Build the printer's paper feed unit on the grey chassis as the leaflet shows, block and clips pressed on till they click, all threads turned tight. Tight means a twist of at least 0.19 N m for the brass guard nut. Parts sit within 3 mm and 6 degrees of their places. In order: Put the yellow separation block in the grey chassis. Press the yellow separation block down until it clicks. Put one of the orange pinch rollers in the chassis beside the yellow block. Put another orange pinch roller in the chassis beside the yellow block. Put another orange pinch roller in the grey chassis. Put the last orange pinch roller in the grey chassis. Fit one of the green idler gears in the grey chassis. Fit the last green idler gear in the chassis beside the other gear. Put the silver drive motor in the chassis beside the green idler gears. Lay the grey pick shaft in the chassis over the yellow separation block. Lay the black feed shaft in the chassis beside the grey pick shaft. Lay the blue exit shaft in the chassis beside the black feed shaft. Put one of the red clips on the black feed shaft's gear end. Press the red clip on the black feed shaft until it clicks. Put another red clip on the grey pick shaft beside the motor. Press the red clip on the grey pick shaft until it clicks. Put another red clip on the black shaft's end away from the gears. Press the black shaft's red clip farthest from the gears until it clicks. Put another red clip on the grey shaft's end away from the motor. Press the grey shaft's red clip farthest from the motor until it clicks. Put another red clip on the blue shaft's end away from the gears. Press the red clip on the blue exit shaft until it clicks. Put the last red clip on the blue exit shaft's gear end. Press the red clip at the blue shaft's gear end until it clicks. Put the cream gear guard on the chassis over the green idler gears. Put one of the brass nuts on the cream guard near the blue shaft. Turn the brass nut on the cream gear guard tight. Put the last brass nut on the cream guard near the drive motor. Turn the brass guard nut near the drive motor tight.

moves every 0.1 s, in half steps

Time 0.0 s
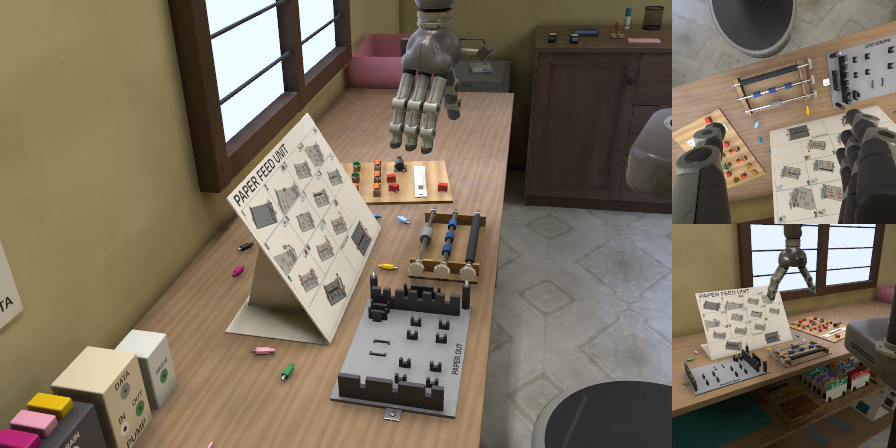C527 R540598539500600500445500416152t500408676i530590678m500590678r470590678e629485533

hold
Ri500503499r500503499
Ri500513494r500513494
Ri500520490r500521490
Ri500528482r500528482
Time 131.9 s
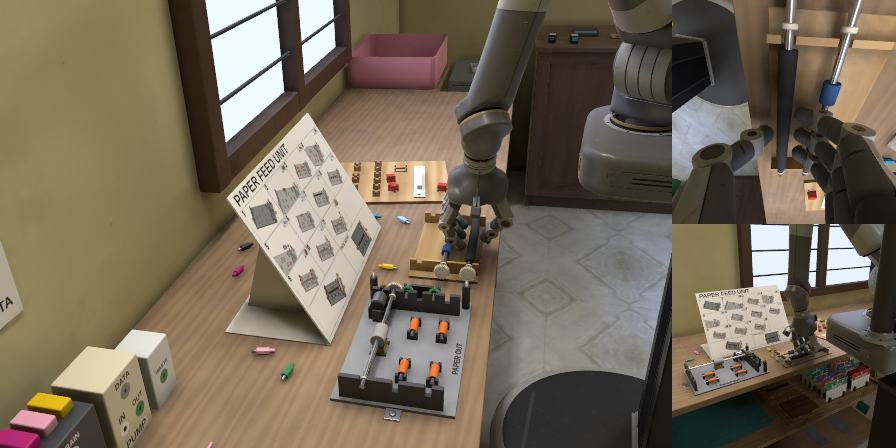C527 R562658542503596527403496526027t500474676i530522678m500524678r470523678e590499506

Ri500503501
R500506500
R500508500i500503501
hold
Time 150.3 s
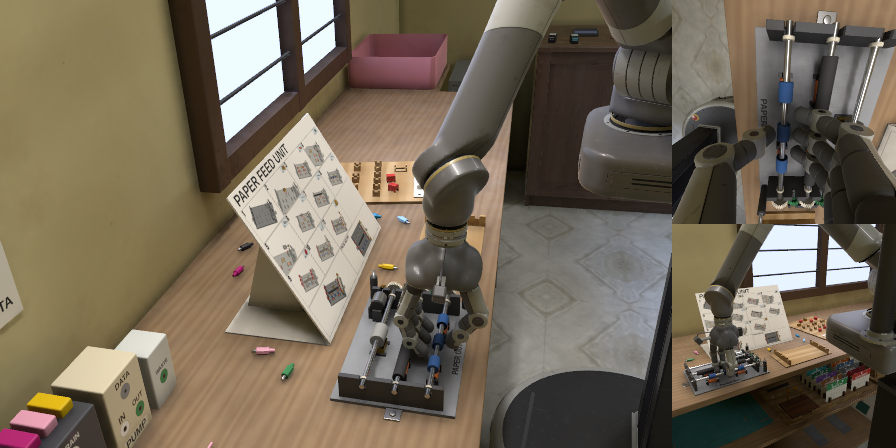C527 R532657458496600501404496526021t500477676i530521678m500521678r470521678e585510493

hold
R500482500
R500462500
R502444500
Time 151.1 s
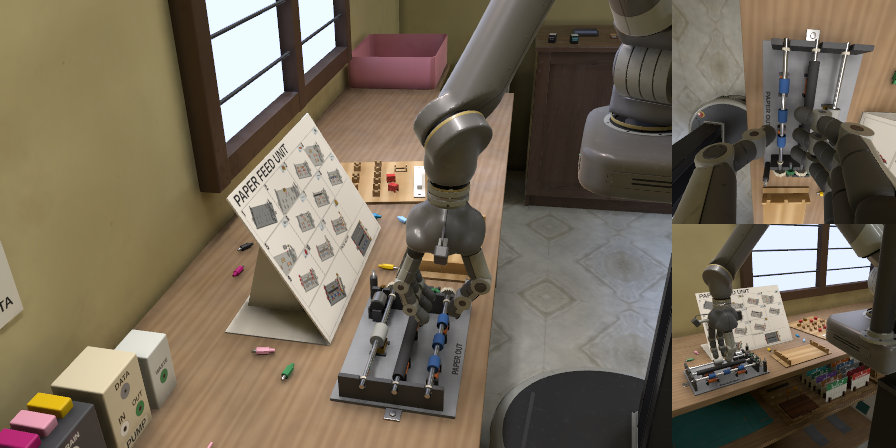C527 R533641458496600501404496526022t500477676i530522678m500522678r470521678e591502498

hold
hold
hold
Rt500499500i500501500r500501500
Rt500490504i500515504m500510503r500515504
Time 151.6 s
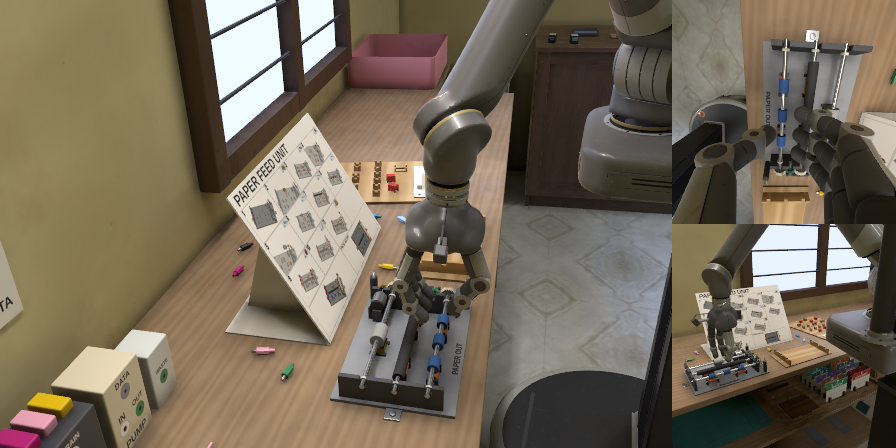C527 R532641458496600501404496526022t500476676i530522678m500522678r470522678e592502498

Rt500467508i500547505m500532507r500547505
Rt500445504i500578493m500554503r500578494
Rt500444498i500584478m500557497r500585478
Rt500456493i500560474m500541493r500561474
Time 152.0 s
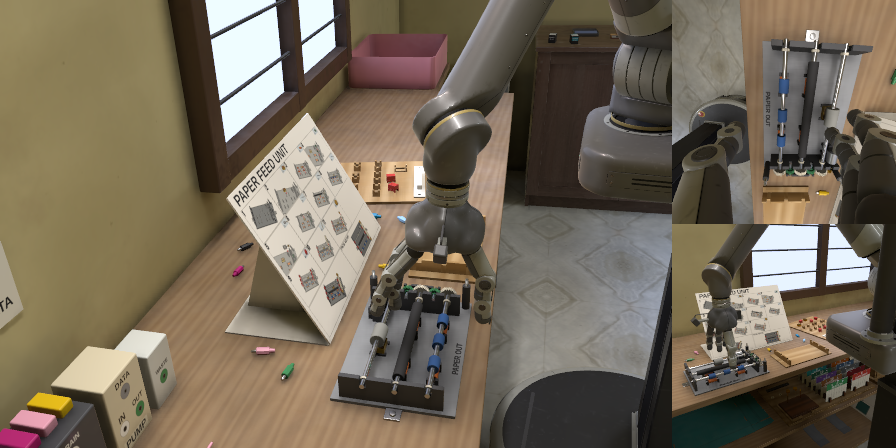C527 R532641458496600501404496526128t500426681i530604672m500577682r470604672e592502498

Rt500473493i500531481
Ri500513490r500511491
Rr500505495
Rt500499498m500500499
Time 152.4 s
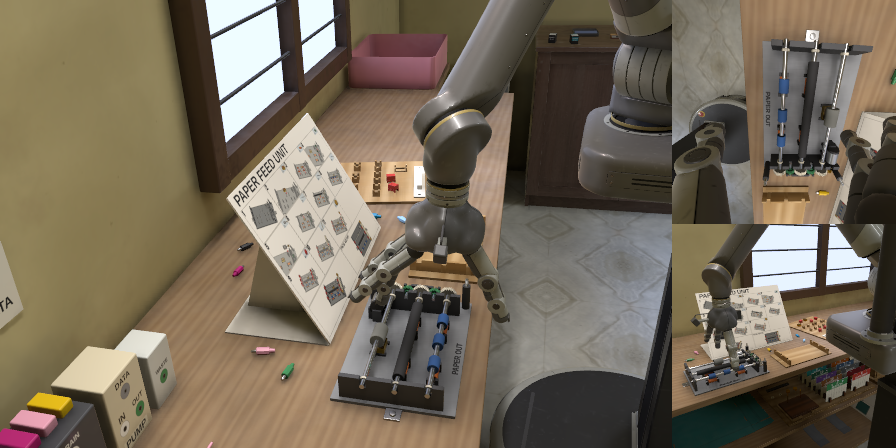C527 R532641458496600501404496526152t500407676i530624657m500590678r470623658e592502498

Rt500500499m500491503r500502498
Rt500523508m500485505
Rt500523508m500485505
Rt500523508m500485504
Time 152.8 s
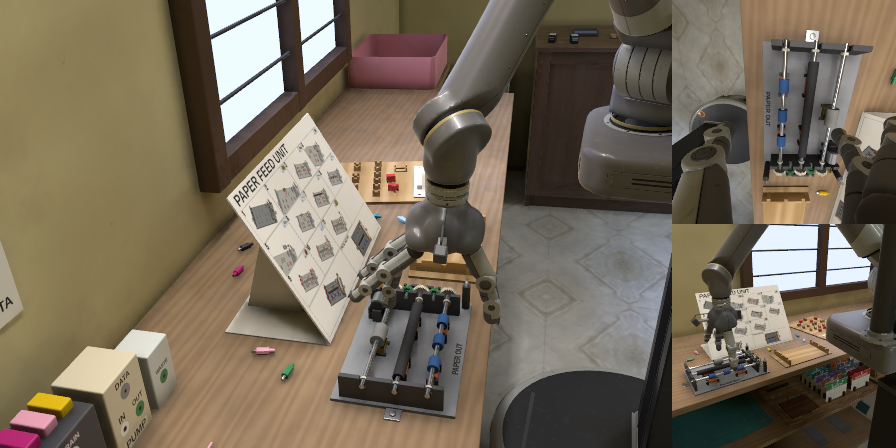C527 R532641458496600501404496526129t500424682i530625657m500576682r470625657e592502498

Rt500523505m500485503
Rt500521504m500485503
Rm500485502
Rt500513501m500485501
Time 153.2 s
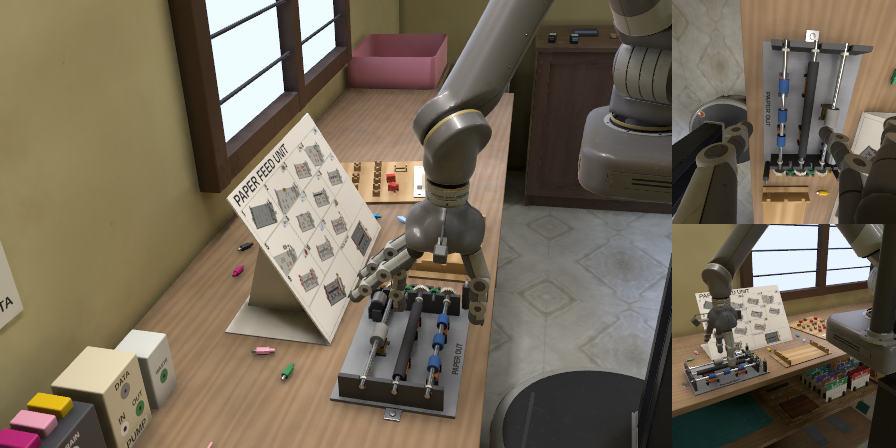C527 R532641458496600501404496526091t500444686i530625657m500559685r470625657e592502498

Rt500509500m500485501
Rt500507499m500485500
Rt500508499m500485500
Rt500509499m500485499
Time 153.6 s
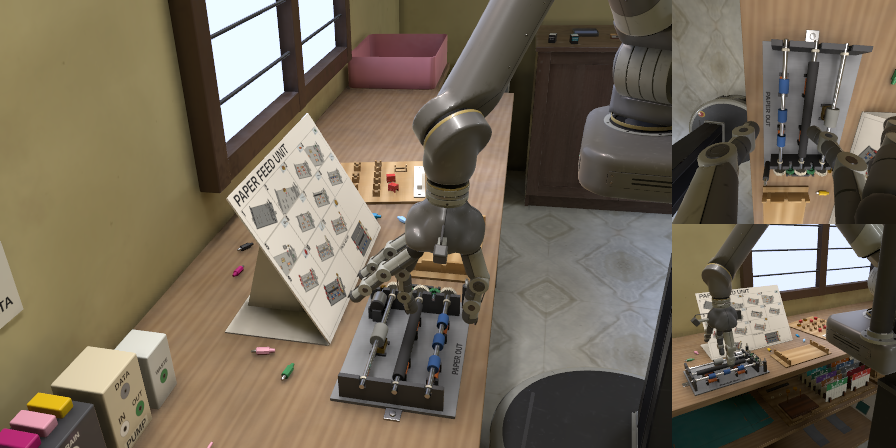C527 R532641458496600501404496526064t500453686i530625657m500541686r470625657e592502498

R501500506t500528493m500469493
R506502534500508500500t500520492m500482493
R510502567500520500500t500512493m500491494
R515502598500530500500t500504494
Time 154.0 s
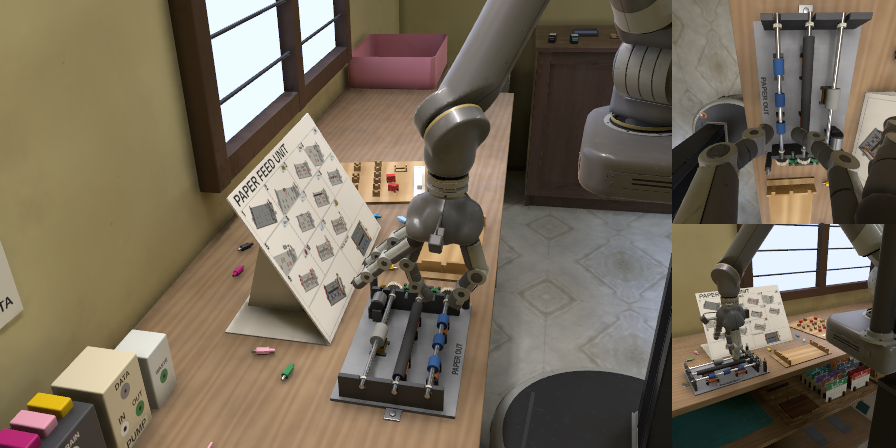C527 R534642468496600501407496536024t500474679i530625657m500520679r470625657e593500501

R518502617500534500500
R520502628500536498500
R520500628500538498500
R518502625500538500500
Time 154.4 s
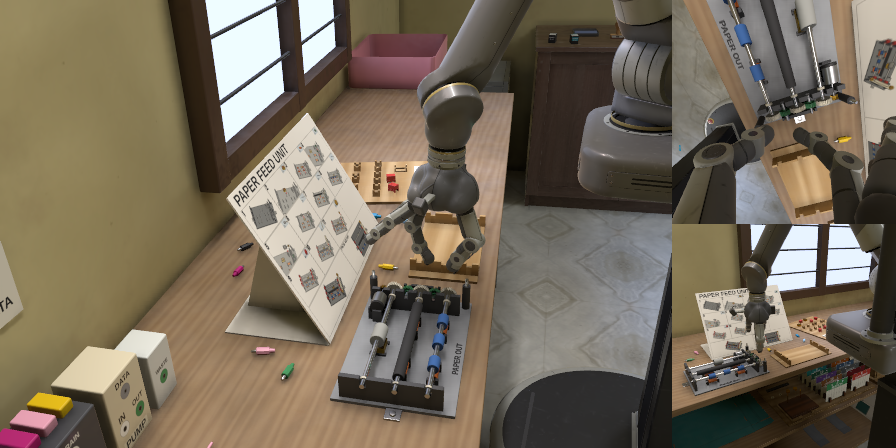C527 R538642496497600502421497561025t500475676i530625657m500523678r470625657e596494512

R518502625500538500500
R518500625500536500500
R520500628502536498500
R520502626502538498500
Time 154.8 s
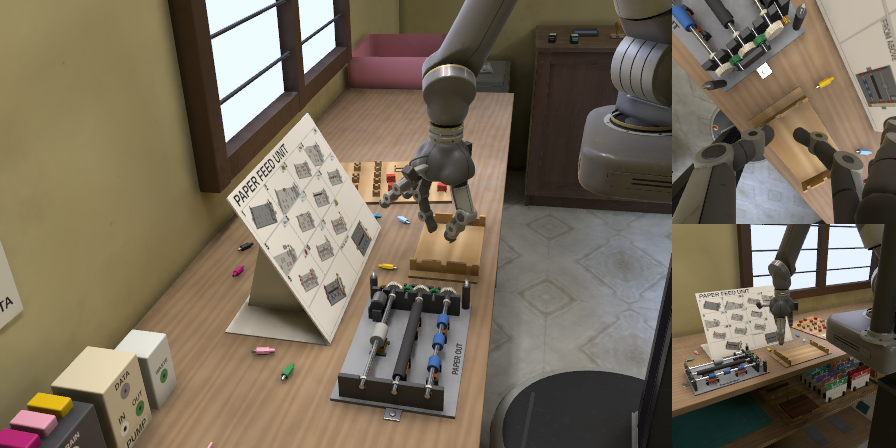C527 R543642525498600502442497581025t500475676i530625657m500523678r470625657e597490523

R518504625502538500500
R518504625502536500500
R518504627500536498500
R518504625500536498500
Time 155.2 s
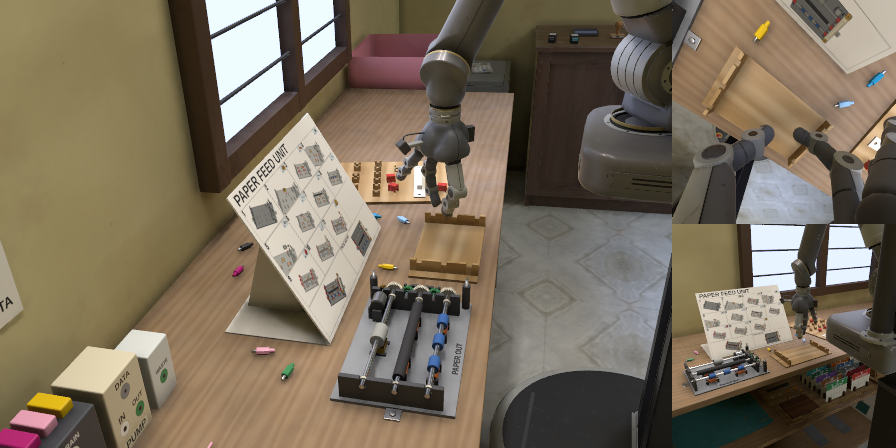C527 R547643553499600502468498595025t500475676i530625657m500523678r470625657e596489533

R518504625502536500500
R520504626502538500500
R520504626502538500500
R518504627502536500500
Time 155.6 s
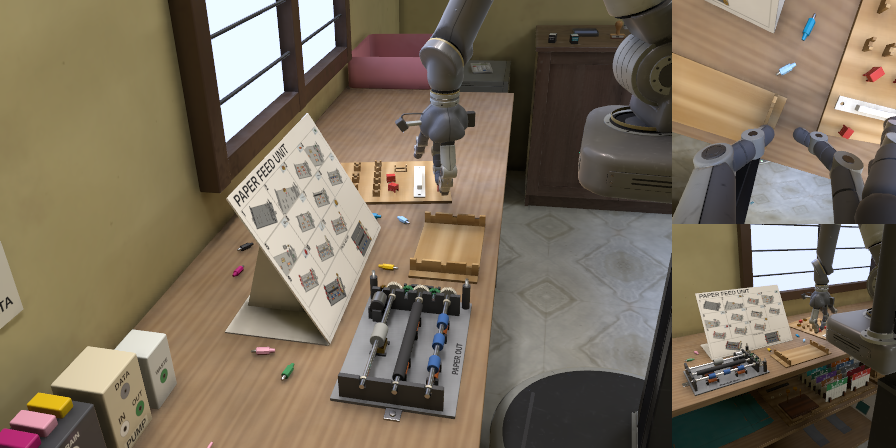C527 R551644581500600503496497600025t500475676i530625657m500523678r470625657e593491544

R518506625502536498500
R518510625502538500500
R517514619502534500500
R513522588502526500500
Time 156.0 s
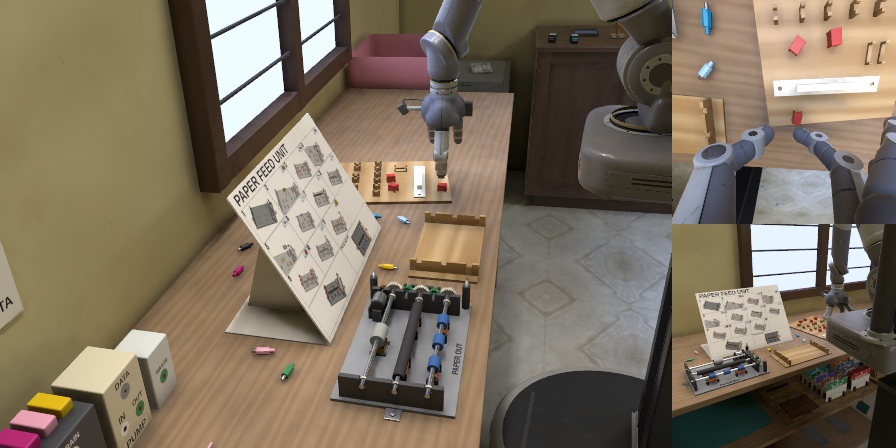C527 R555647608501600503523497597025t500475676i530625657m500523678r470625657e587496557

R507526550502514500500
R503516519502506500500
hold
hold
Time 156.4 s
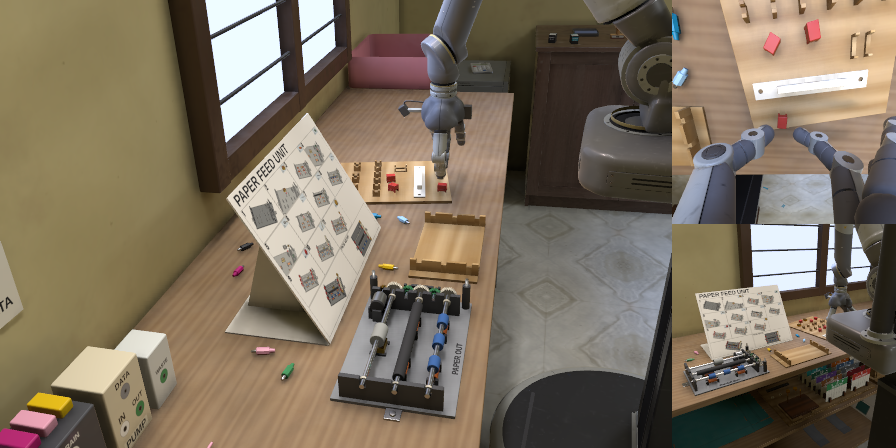C527 R556650612501600503528497596025t500475676i530625657m500523678r470625657e584500561

hold
R500512500500502500500
R502524500
R500534498500502500500
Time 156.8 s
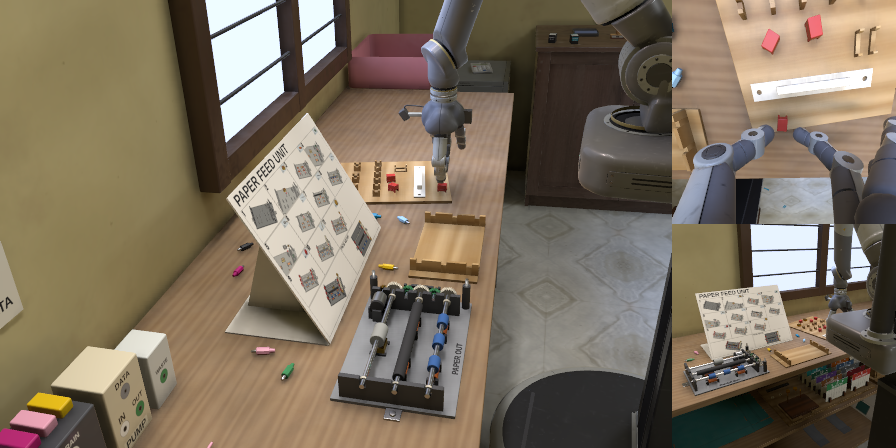C527 R556653612501600503529497596025t500475676i530625657m500523678r470625657e582501563

R500538498502504502500
R500532500
R502522498500500500500
R500510500
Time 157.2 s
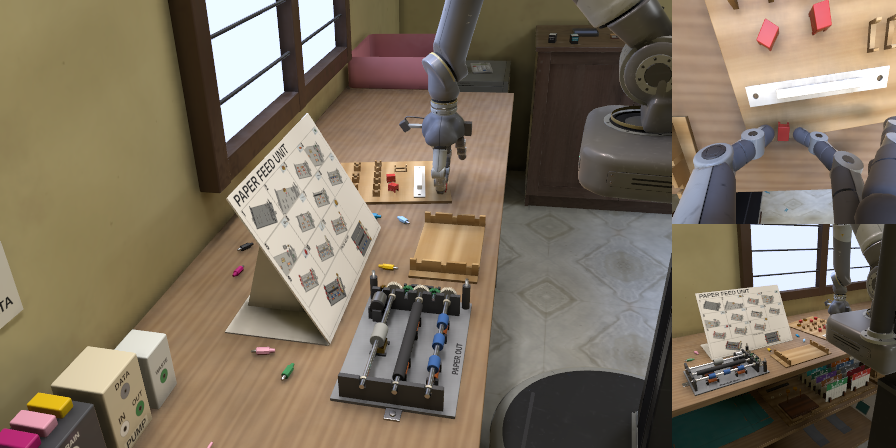C527 R556659612501600504530496595025t500475676i530625657m500523678r470625657e579505566

hold
hold
hold
Rt500505500m500494500
hold
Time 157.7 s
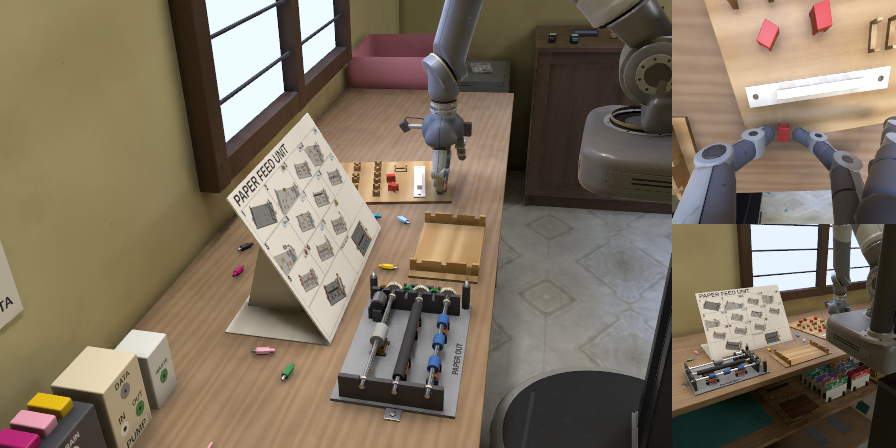C527 R556660612501600504530496595021t500476676i530625657m500521679r470625657e579505566

Rt500505500m500494500
Rt500505500m500494500
Rt500505500m500494500
Rt500502499m500497498
Rt500505498i500497503m500492496r500497503
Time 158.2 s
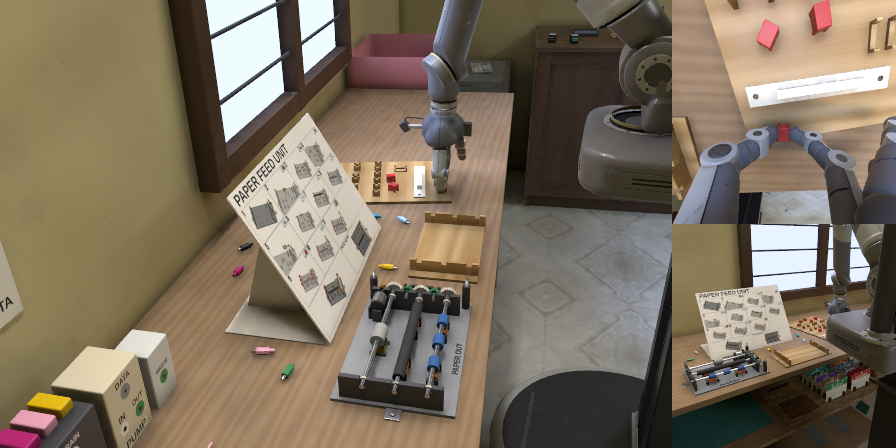C527 R556660612501600504530496595013t500480676i530625657m500516679r470625657e579505566

Rt500508496i500493506m500486493r500494505
R500496500t500509496i500493506m500485494r500493506
R500488500t500509496i500492506m500485494r500492506
R502476500t500509497i500492506r500492506
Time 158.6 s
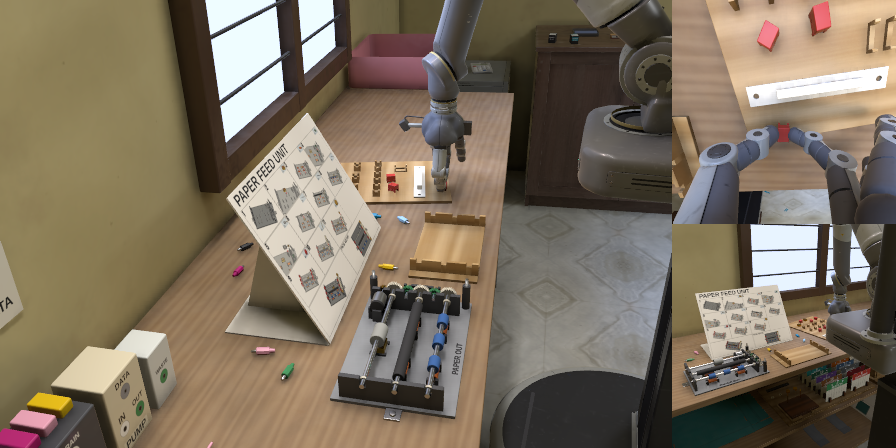C527 R556659612501600504530496595011t500481675i530618663m500515678r470618662e579504565

R502460500i500492506r500492506
R500460500i500492505r500492505
Ri500492505r500492505
R500498500i500492505r500492505
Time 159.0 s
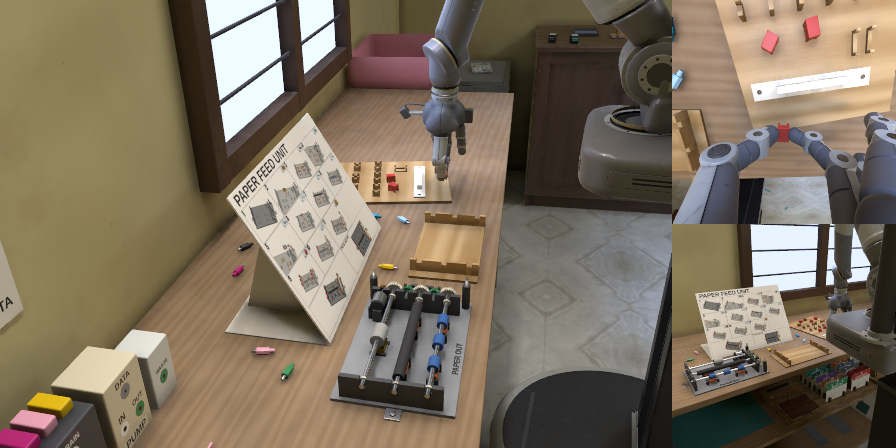C527 R556652612500600504530496595011t500481675i530608670m500515678r470608669e583500562

Ri500492505r500492505
Ri500493504r500492505
R497492483i500496502r500491504
R490480455
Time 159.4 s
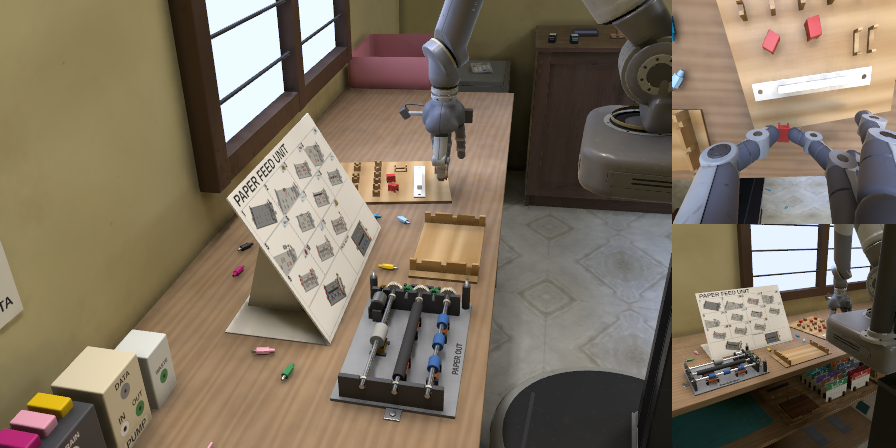C527 R556652612501600504530496595011t500481675i530600674m500515678r470600674e583500561

R481470423i500498500
R476466398
R474474384500498500500i500497501r500499501
R473484377i500497501
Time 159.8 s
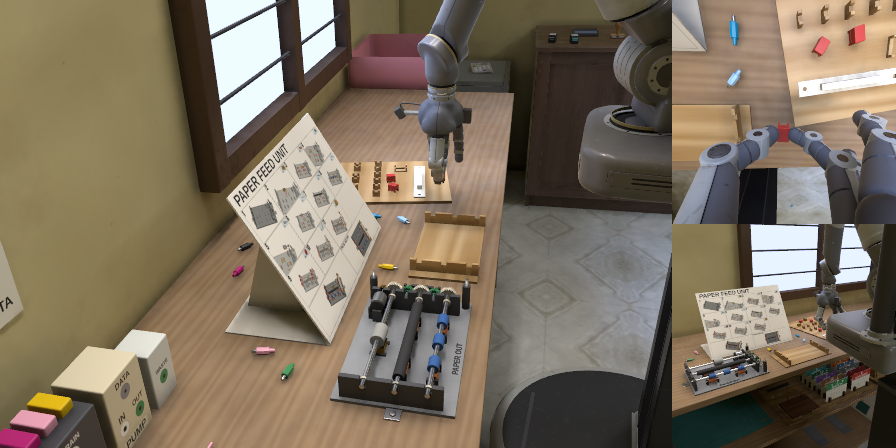C527 R551645589500600504530496595011t500481675i530597675m500515678r470595676e588494546

R471490377
R471494377498498498500
R474496375
R473496377
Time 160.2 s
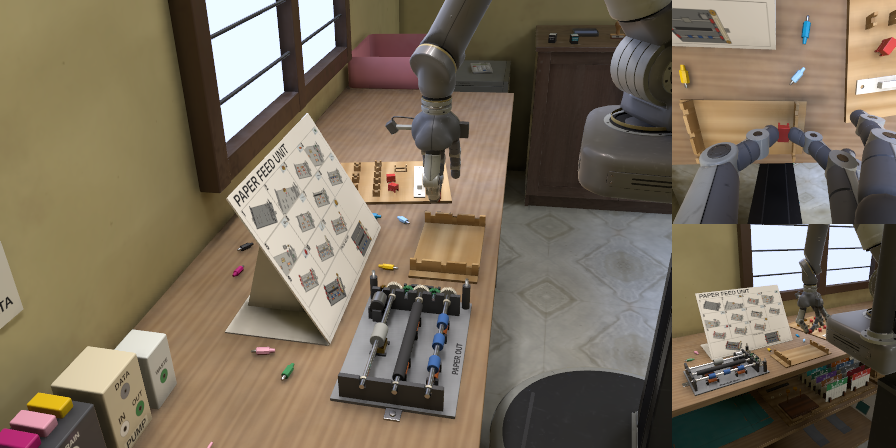C527 R545643565501600504529496596011t500481675i530595676m500515678r470594677e591492530

R471498377
R471502377498498502500
R472504375
R472504375
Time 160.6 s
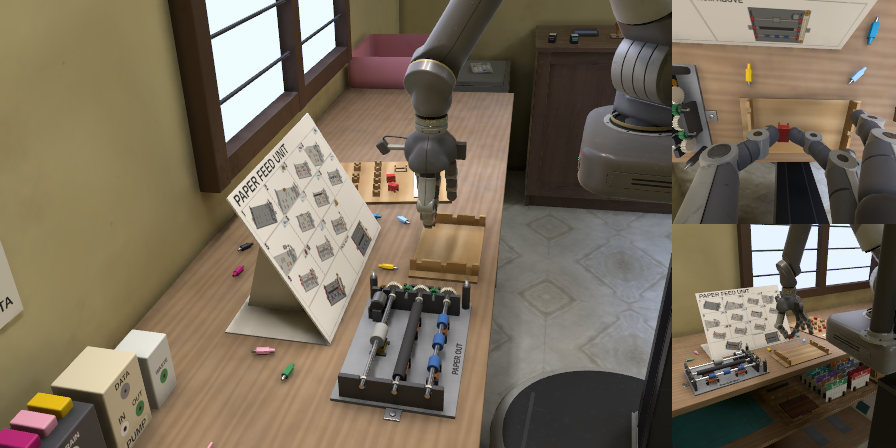C527 R538643534501600504528496596011t500481675i530595676m500515678r470594677e593493517

R473504377498498500500
R473502377
R473500377500498500500
R473498377500496500500
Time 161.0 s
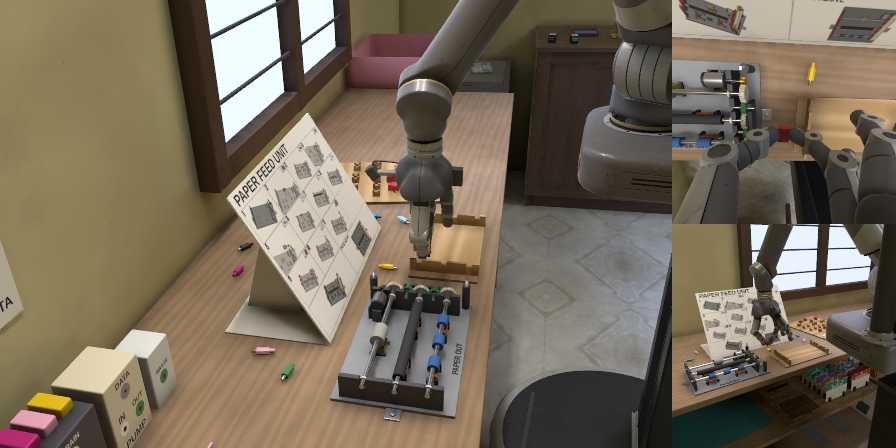C527 R533644509501600504527496596011t500481675i530595676m500515678r470594677e594498503

R476502396498496502500
R484514432498498502500
R492516466
hold
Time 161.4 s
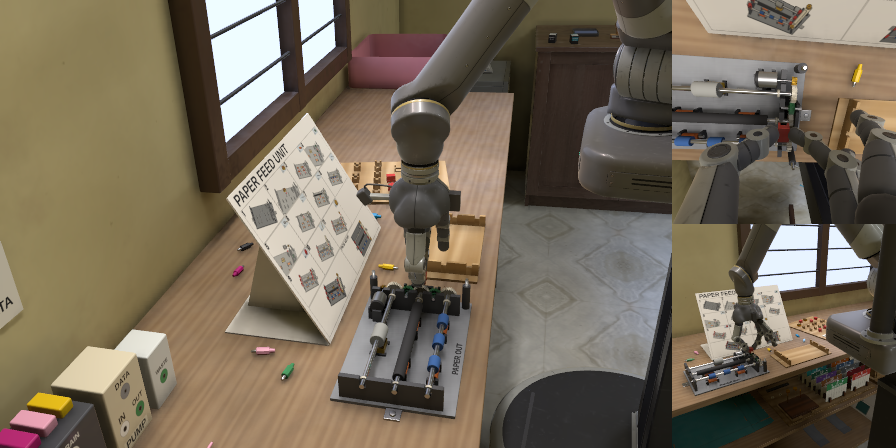C527 R528646489501600504525496597011t500481675i530595676m500515678r470594677e593503495

hold
hold
hold
R500500500
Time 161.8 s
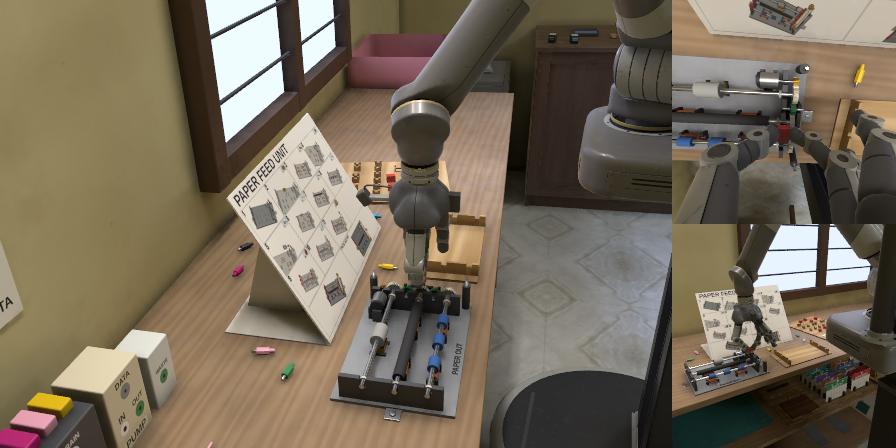C527 R528646489500600504525496597011t500481675i530595676m500515678r470594677e593503495

hold
R500506500
R500512500
R500518500
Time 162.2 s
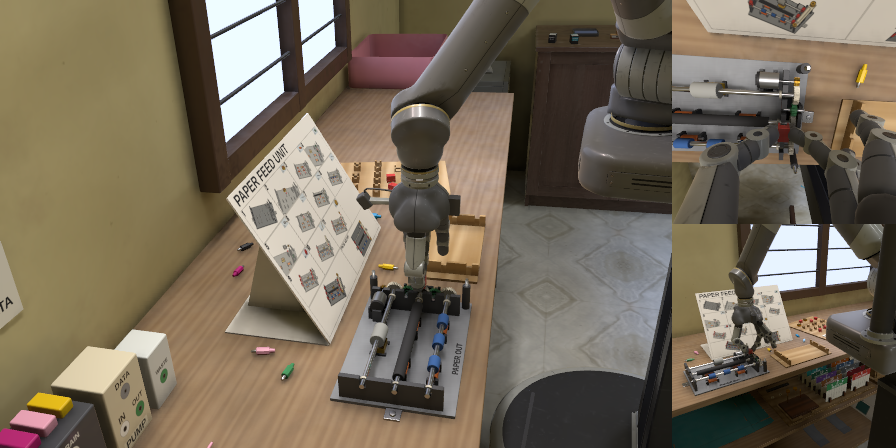C527 R528648489500600504525496597011t500481675i530595676m500515678r470594677e592504495

R502518500
R502516502
R500512502
hold
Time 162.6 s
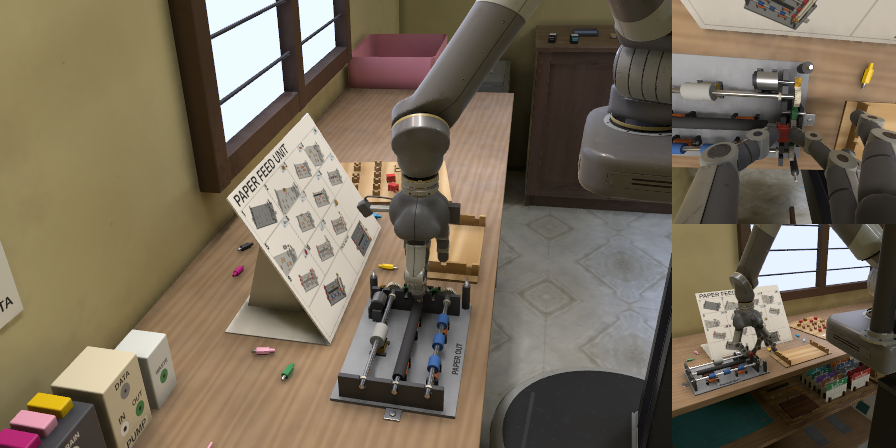C527 R528651489501600504525496597011t500481675i530595676m500515678r470594677e590505494

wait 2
Rt500505498m500493497
Rt500499500m500499500
Rt500498500m500501500
Rt500497500m500502500
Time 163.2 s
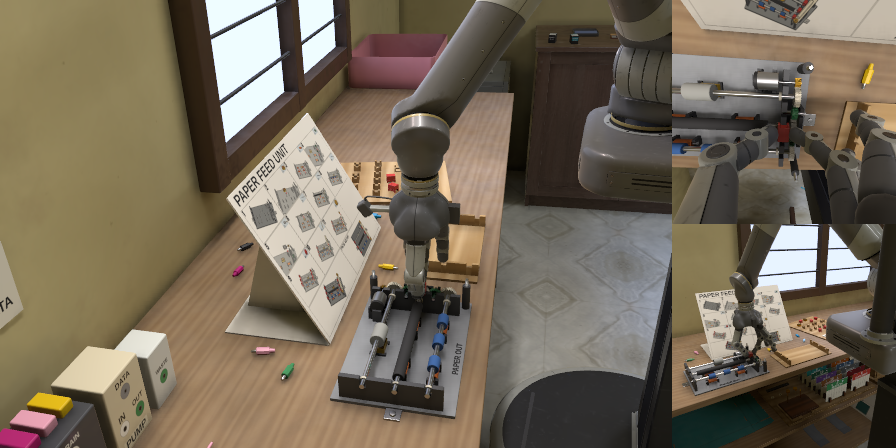C527 R528651489500600503525497597014t500479676i530595676m500517678r470594677e590505494

Rm500502500
hold
Ri500504498m500502500r500504498
Ri500515492m500502500r500516491
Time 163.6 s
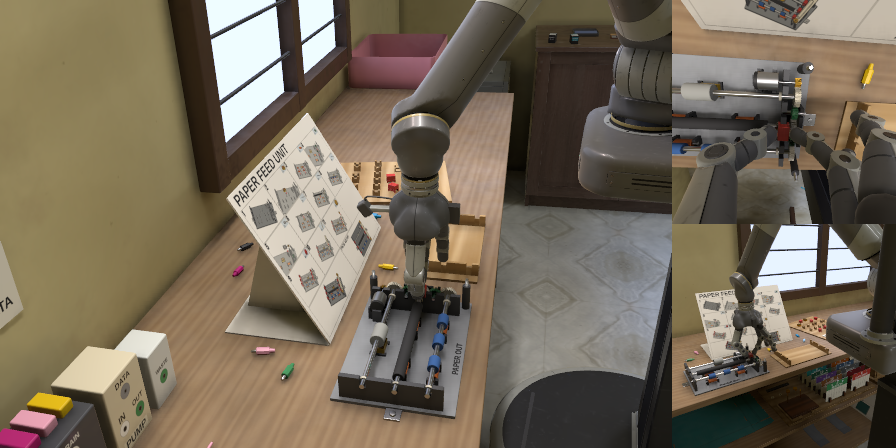C527 R528651489500600503525497597017t500478676i530595676m500518678r470595676e590505494

Ri500517491r500523486
Ri500520487r500520488
Ri500517488r500516489
Rr500510493
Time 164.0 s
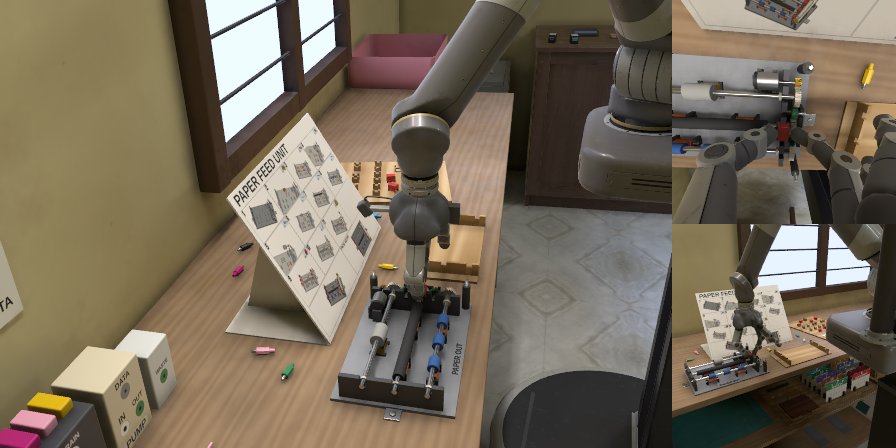C527 R528651489500600503525497597019t500478676i530619661m500520678r470620661e590505494

Rr500506495
R500490500i500503497
R502470500t500499500i500502498
R504466511504500499500r500501499
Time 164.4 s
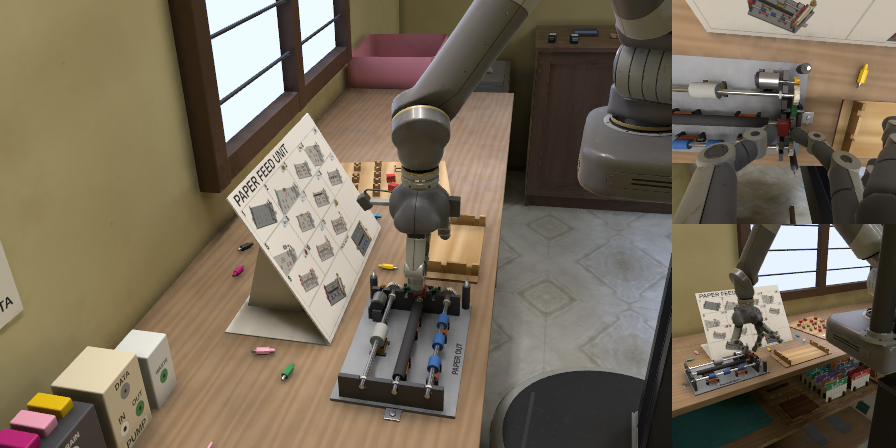C527 R528648489500600503525497597019t500478676i530623658m500520678r470624658e592504495

R509482528511500496500
R507502530511500496500
R503516515507500497500
R501520504r500502498
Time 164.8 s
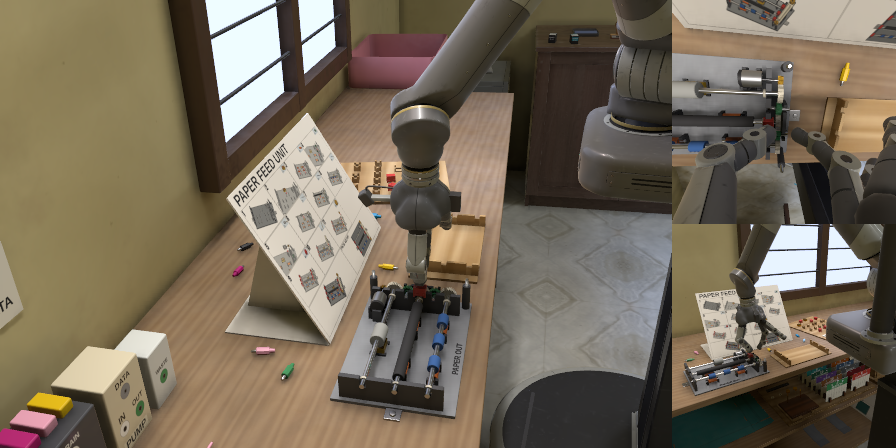C527 R530647494503599510525490596019t500477676i530624657m500520678r470623659e593504493

R500522502
R502526502t500499501
R501532504
R503534507t500496503
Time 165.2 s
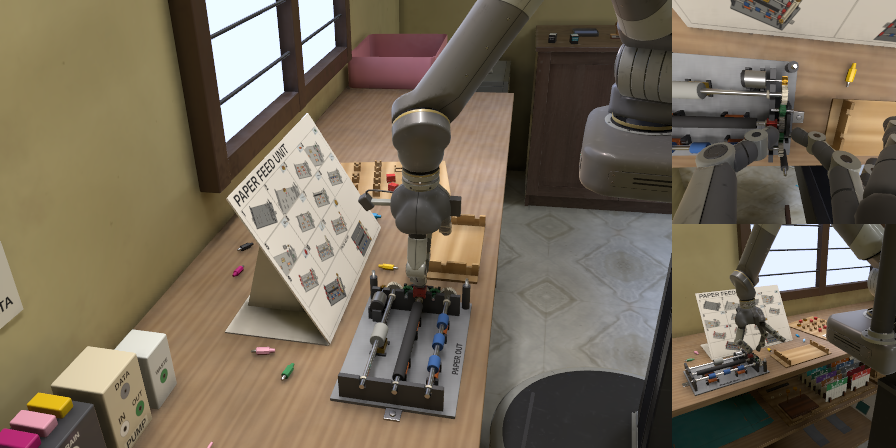C527 R529649493502600508525492596015t500481673i530624657m500520678r470623659e591505493

hold
Rt500492505
Rt500491506
Rt500490507
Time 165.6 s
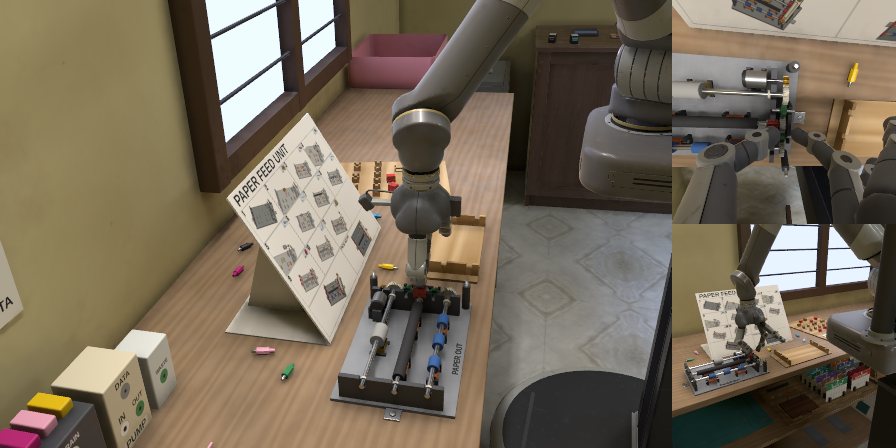C527 R529649493501600507525493597014t500483673i530624657m500520678r470623659e591505494

Rt500489507
Rt500488507
R504518511t500487507
R502492511t500486507
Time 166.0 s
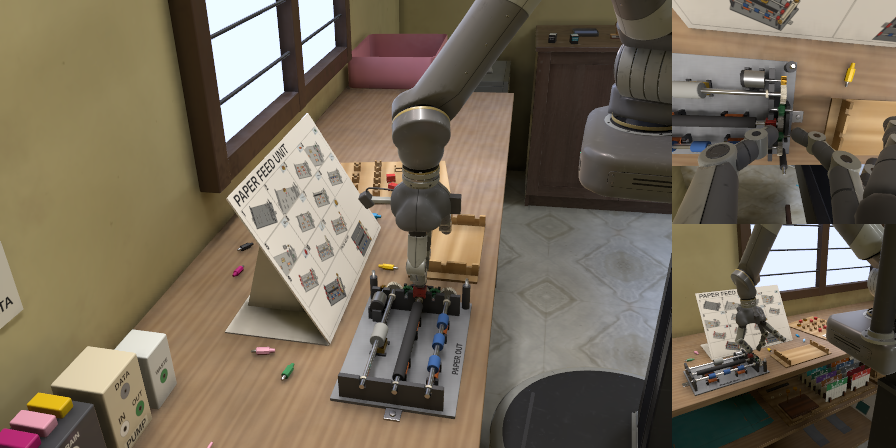C527 R530648493502600507525493597016t500480675i530624657m500520678r470623659e592504494

R501470527507502497500t500487505
R500458557504506499500t500493502
R498464589500510500500t500504497
R497486609500512500500t500508496
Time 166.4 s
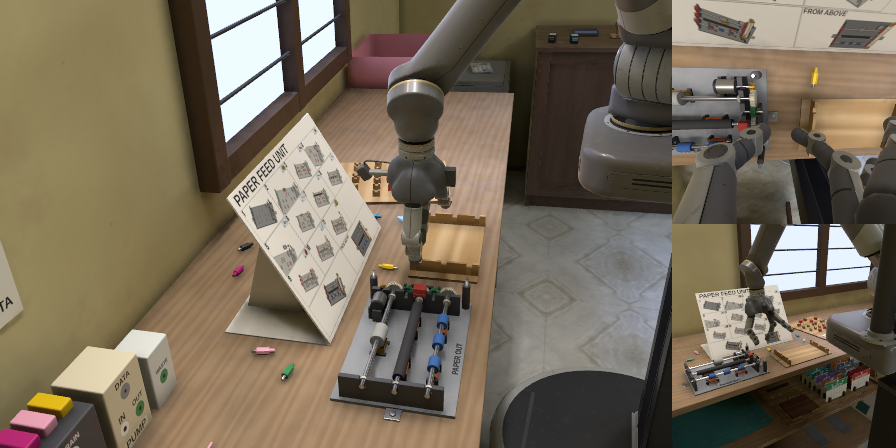C527 R530641506503600509529491595027t500470680i530624657m500520678r470623659e594499500

R495502619500514500500
R497506619498514502500
R498504622498514502500
R496504621500514500500
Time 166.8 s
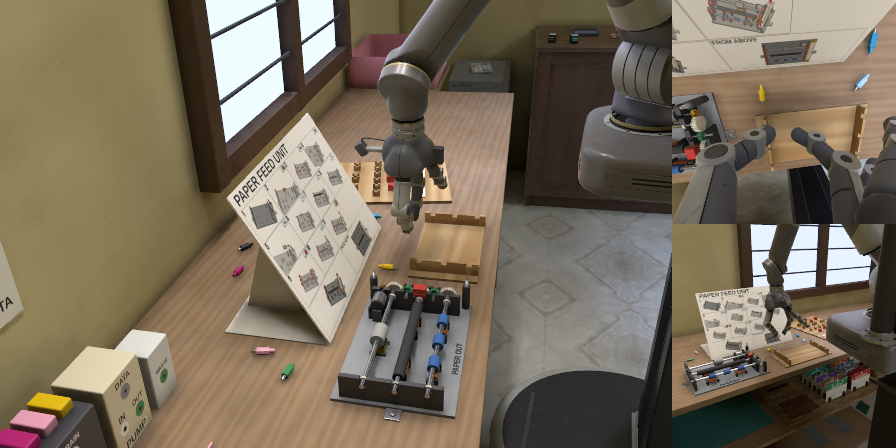C527 R529642536503600507540493591020t500477676i530624657m500520678r470623659e589498512

R495504619500514500500
R495504619500516502500
R499504620500514502500
R499506620500514500500
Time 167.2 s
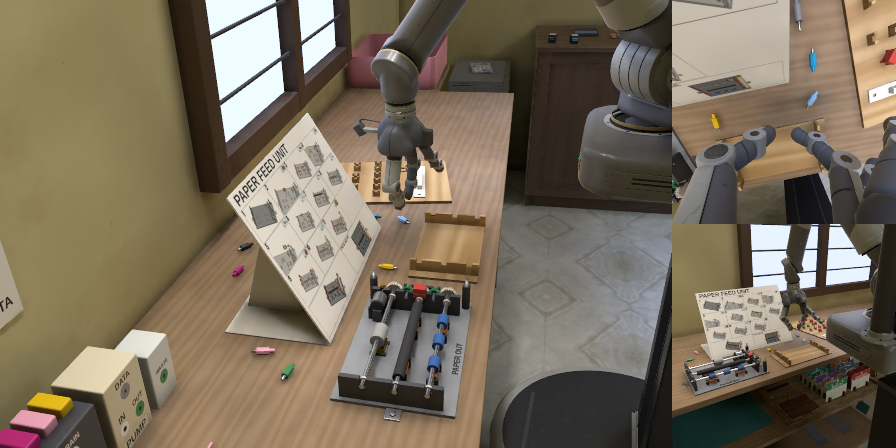C527 R528643559503600506549493587020t500477676i530624657m500520678r470623659e582499524

R497506619500514500500
R494506621500514502500
R497506619498514502500
R497506619498514502500
